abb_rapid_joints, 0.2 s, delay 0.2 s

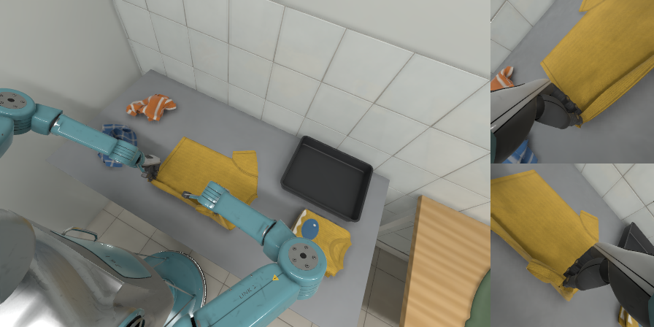R joints 85 39 -107 114 56 -70 84, 402 -142 885, -37 -1 -93, 93 0 -37, 0, tips 14 41 125, 22 51 126, 4 50 126. L joints 86 38 -121 105 53 -55 85, 411 176 821, -37 0 -93, -93 0 37, 0, tips 16 -38 126, 22 -51 126, 5 -48 124. Torso joints 353. Base. Camera 207 -290 1692, 45 16 -88, 45 -89 7
T_ROB_R: MoveAbsJ [85.1,38.8,-107.5,113.8,56.2,-69.9,84.2], vmax, fine, tool0;
T_ROB_R: g_MoveTo 0.0;
T_ROB_R: Set_thumb [14.4,40.6,125.5];
T_ROB_R: Set_index [21.8,50.6,125.8];
T_ROB_R: Set_middle [3.8,49.7,125.7];
T_ROB_L: MoveAbsJ [86.0,37.9,-120.7,105.1,53.0,-55.0,84.7], vmax, fine, tool0;
T_ROB_L: g_MoveTo 0.0;
T_ROB_L: Set_thumb [15.6,-38.1,125.6];
T_ROB_L: Set_index [21.7,-51.5,126.0];
T_ROB_L: Set_middle [4.5,-47.5,124.3];
Set_torso [353.3];
Set_base [0.0,0.0,0.0];

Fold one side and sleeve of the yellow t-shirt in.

T_ROB_R: MoveAbsJ [86.5,37.5,-105.8,108.0,63.4,-69.3,77.7], vmax, fine, tool0;
T_ROB_R: g_MoveTo 0.2;
T_ROB_R: Set_thumb [20.4,82.3,102.2];
T_ROB_R: Set_index [17.7,23.1,110.9];
T_ROB_R: Set_middle [4.8,36.1,117.0];
T_ROB_L: MoveAbsJ [87.9,36.2,-121.4,101.4,60.9,-53.5,79.4], vmax, fine, tool0;
T_ROB_L: Set_thumb [20.5,-80.5,101.9];
T_ROB_L: Set_index [17.9,-22.8,110.8];
T_ROB_L: Set_middle [5.1,-36.6,118.0];
